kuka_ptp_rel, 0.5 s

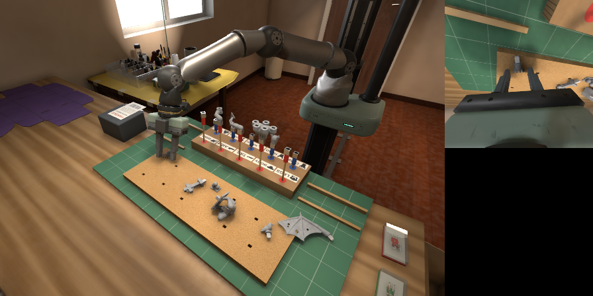R joints 37 67 28 40 -12 58 -38, 760 -310 39, 38 10 -92, -24 97 0, 37. Torso joints 449. Base. Camera 1122 138 491, -66 -44 -61, -56 83 0

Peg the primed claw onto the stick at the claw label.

GRIP(29.4)
